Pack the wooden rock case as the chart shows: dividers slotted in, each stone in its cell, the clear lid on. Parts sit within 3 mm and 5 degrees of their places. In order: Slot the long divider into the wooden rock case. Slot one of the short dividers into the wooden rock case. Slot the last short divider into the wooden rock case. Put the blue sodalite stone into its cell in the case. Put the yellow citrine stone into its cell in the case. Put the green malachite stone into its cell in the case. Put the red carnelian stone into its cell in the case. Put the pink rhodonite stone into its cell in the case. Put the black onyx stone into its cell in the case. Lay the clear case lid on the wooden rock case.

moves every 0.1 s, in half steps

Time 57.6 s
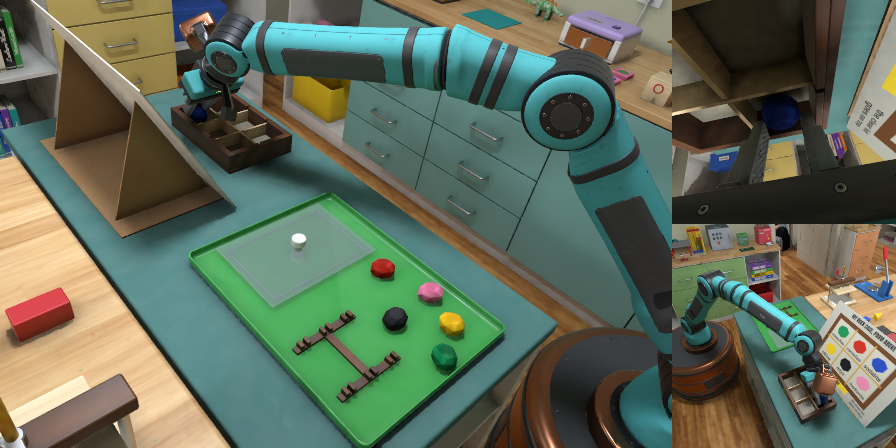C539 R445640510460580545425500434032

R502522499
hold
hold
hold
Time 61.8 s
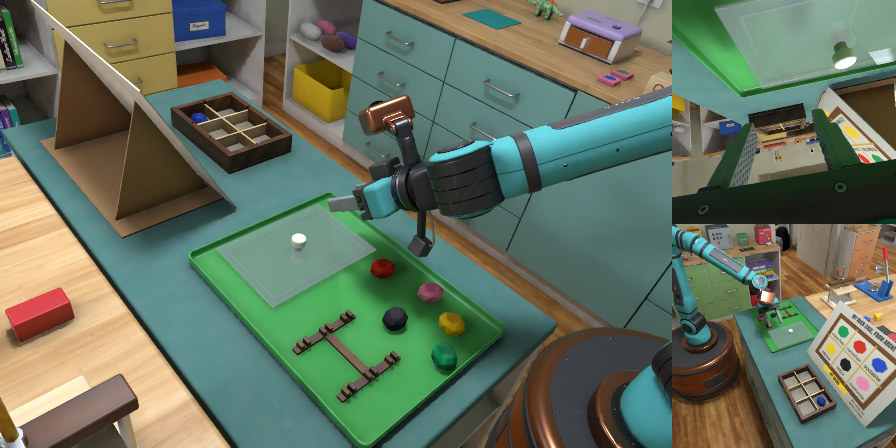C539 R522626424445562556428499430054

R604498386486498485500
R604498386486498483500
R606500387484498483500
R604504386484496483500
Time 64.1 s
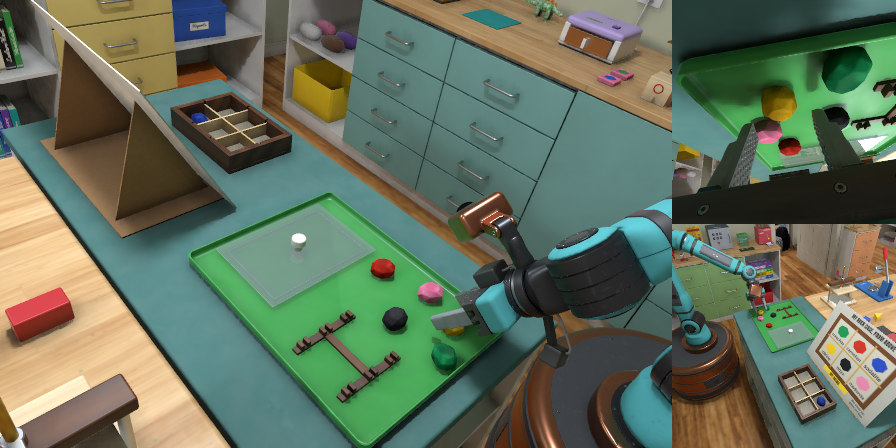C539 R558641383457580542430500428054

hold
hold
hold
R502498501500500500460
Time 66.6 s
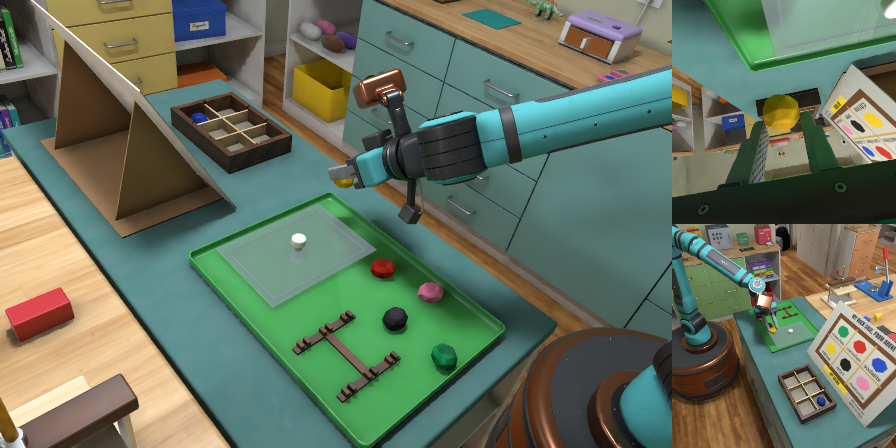C539 R516622444446560558427500432033

R418498616492502493500
R418498616490502491500
R418498616488502490500
R419498614487502488500
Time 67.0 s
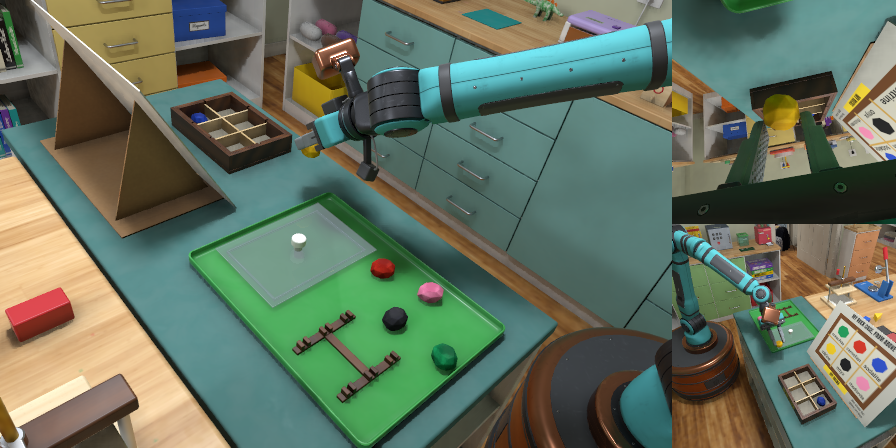C539 R502623465450567555426500433033

R420498612487502488500
R420502612487502488500
R423508609487502488500
R430524598487502488500
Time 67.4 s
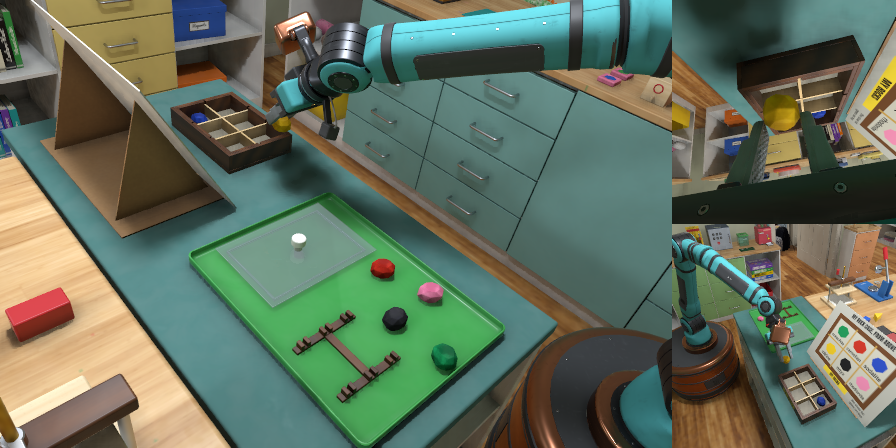C539 R488624485456576549425500433033

R444538579490502491500
R465544550493502494500
R485538525
R498522506
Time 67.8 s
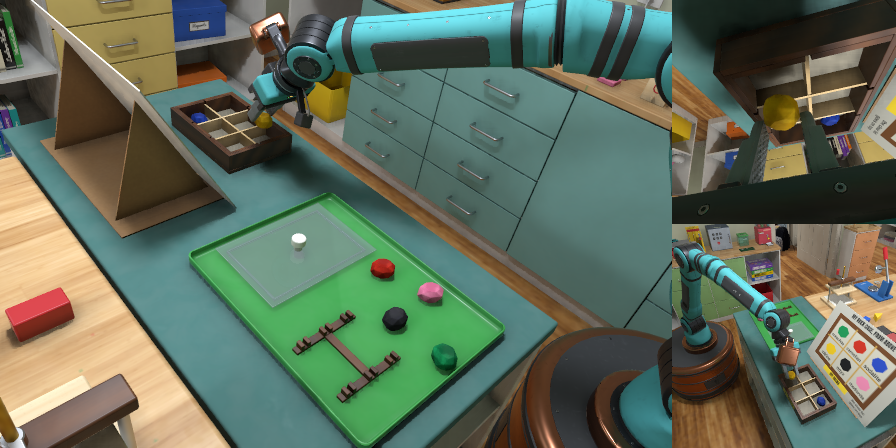C539 R480631496461580545425500434033

R502510499500500500500
hold
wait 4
R502494499
hold
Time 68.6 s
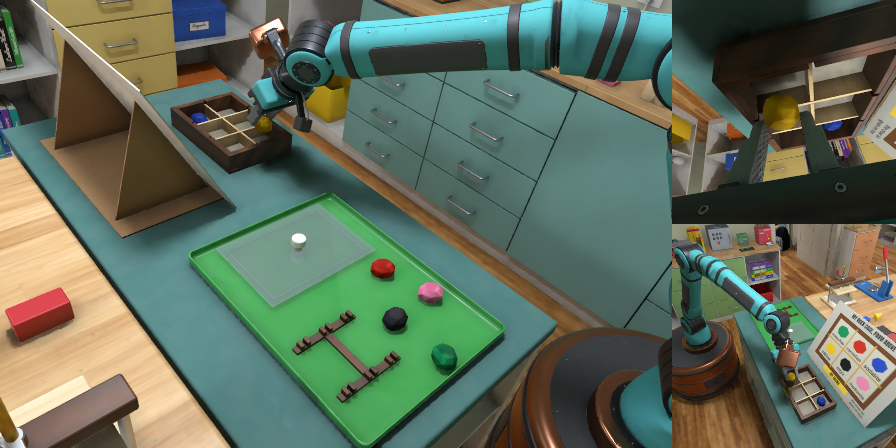C539 R480633496461580545425500434033

hold
hold
R501508496
R501522496
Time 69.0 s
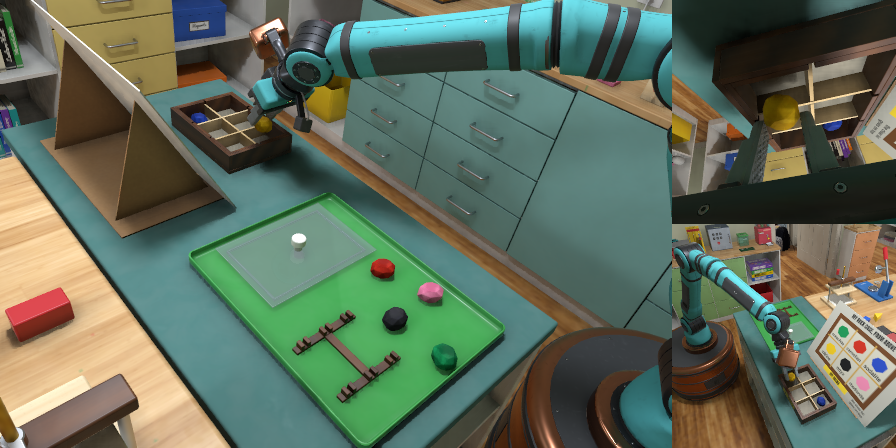C539 R480633496461580545425500434033

R501536496
R502540499
R502534499
R502524499
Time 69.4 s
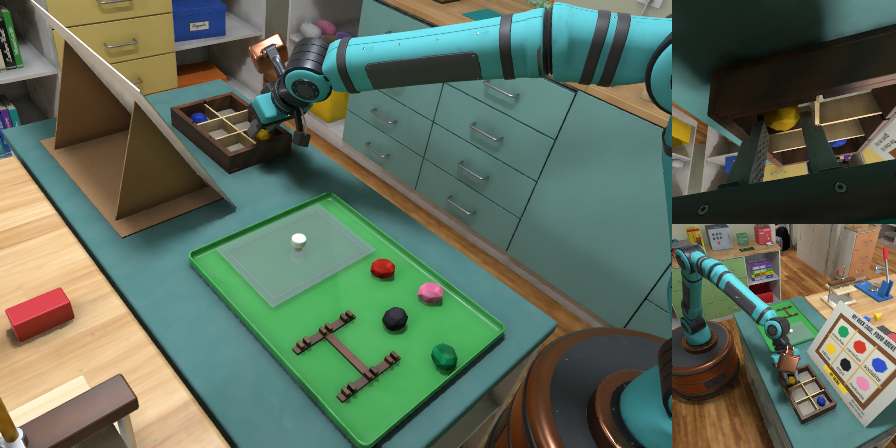C539 R480641496461580545425500434033

R502512499
hold
hold
R502496499500500500510
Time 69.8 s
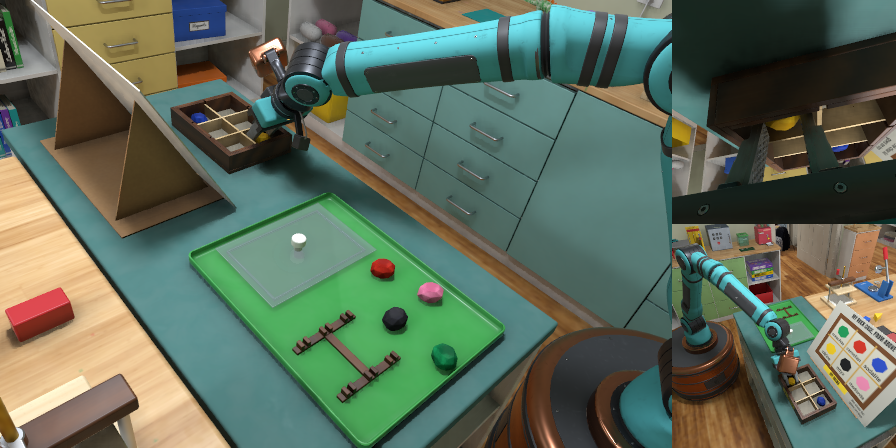C539 R480642496461580545425500434033

R502496499500500500506
hold
hold
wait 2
R502478499
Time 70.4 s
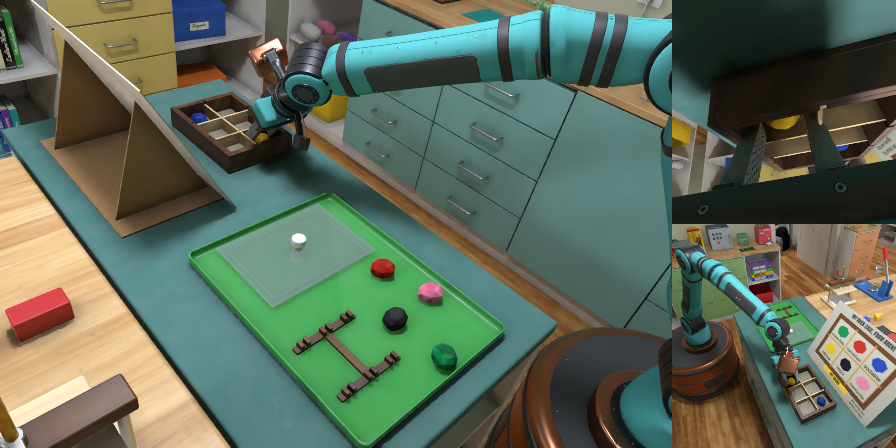C539 R480642496461580545425500434039

R503458497
R511428484501500502500
R523414465505502506500
R543424431510502509500
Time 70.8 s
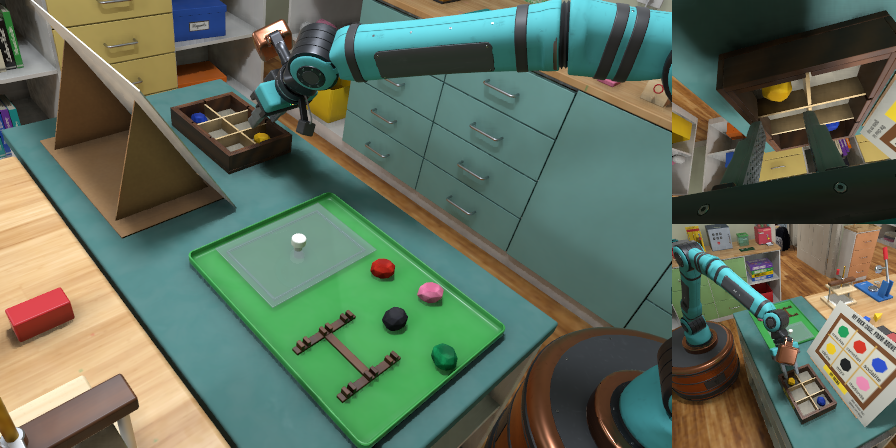C539 R482630492460579546424499435039

R562448401514504510500
R572472379515506513500
R576486374517508513516
R579494373517508513500
